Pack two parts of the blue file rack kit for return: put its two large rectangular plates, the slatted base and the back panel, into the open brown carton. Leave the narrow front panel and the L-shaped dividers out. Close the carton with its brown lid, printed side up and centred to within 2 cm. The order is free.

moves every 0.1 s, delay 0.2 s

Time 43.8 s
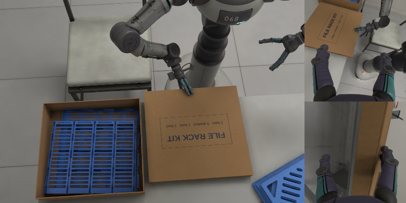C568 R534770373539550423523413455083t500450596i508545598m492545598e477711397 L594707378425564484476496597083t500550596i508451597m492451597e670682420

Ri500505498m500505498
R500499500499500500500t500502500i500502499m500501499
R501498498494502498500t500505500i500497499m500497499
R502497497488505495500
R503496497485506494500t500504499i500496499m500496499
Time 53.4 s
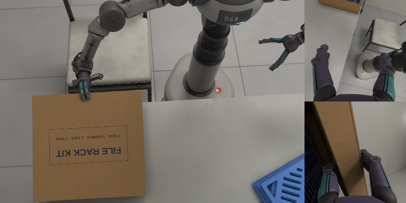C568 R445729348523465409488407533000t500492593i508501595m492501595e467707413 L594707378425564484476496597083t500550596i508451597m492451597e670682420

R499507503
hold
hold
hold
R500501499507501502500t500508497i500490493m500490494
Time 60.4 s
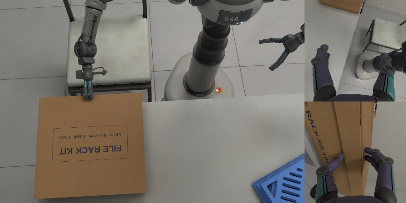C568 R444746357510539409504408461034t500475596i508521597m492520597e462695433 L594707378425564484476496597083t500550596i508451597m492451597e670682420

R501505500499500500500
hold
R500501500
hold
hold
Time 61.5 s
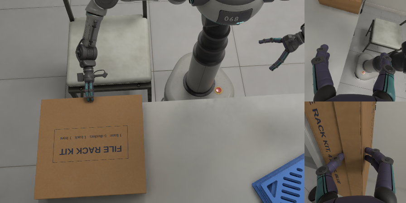C568 R445752357511535407504406465034t500475596i508521597m492520597e463698429 L594707378425564484476496597083t500550596i508451597m492451597e670682420

R500506500
R500504500
Rm500499500
hold
Ri500500499m500500499
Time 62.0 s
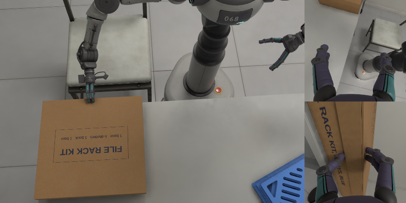C568 R445755357510533406504406467034t500477596i508522597m492522597e463700428 L594707378425564484476496597083t500550596i508451597m492451597e670682420

hold
Rt500499500i500501500m500501500
Rt500494500i500505500m500505500
R500499500t500489500i500509500m500509500
R500498500t500485499i500512500m500512500
R500497501t500488500i500512500m500512500
R500497503t500490500i500511500m500511500
R500498506t500491500i500510500m500510500
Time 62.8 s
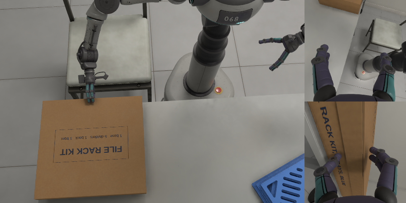C568 R445754357511534406504406466056t500465596i508533597m492533597e463699428 L594707378425564484476496597083t500550596i508451597m492451597e670682420

R499499513t500492501i500511500m500511500
R499498520t500493500
R498494529t500495500i500505500m500505500
R498490536
R498482537
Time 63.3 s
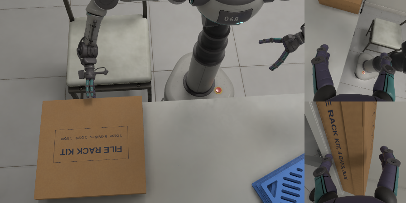C568 R444753364511534406504406466083t500452596i508548597m492548597e462696434 L594707378425564484476496597083t500550596i508451597m492451597e670682420

R498477533
R499484520
hold
hold
hold
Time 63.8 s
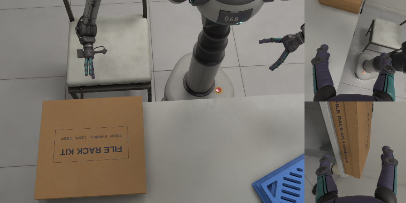C568 R443745379510534406504406466083t500450596i508549597m492549597e464688445 L594707378425564484476496597083t500550596i508451597m492451597e670682420

hold
hold
hold
hold
hold
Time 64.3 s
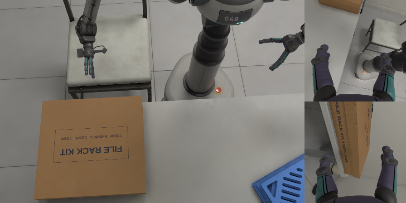C568 R443745379511534406504406466083t500450596i508549597m492549597e464688444 L594707378425564484476496597083t500550596i508451597m492451597e670682420

hold
hold
hold
hold
hold
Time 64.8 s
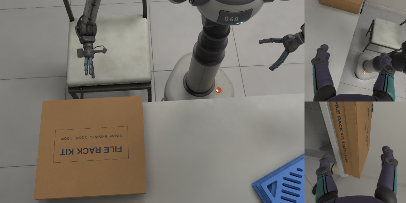C568 R443745379511534406504406466083t500450596i508549597m492549597e464688444 L594707378425564484476496597083t500550596i508451597m492451597e670682420

done
